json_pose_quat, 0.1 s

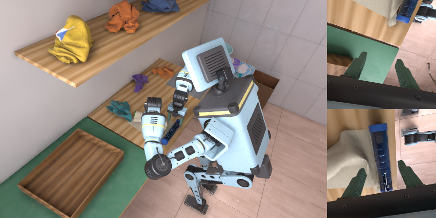R 341 113 108, 0 -1 -100, -99 -11 0, 68. L 384 331 184, -1 1 -100, -99 -11 1, 61. Base. Camera -8 1037 1149, 31 -65 -69, -85 -52 10
{"right": {"position": [0.341, 0.113, 0.108], "rotation": [0.003, 0.746, -0.666, 0.001], "gripper": 0.068}, "left": {"position": [0.384, 0.331, 0.184], "rotation": [0.000, -0.744, 0.669, 0.005], "gripper": 0.061}, "base": [0.000, 0.000, 0.000]}

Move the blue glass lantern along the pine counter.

{"right": {"position": [0.338, 0.125, 0.102], "rotation": [0.003, 0.725, -0.689, 0.001]}, "left": {"position": [0.383, 0.334, 0.182], "rotation": [0.001, -0.723, 0.691, 0.005]}}
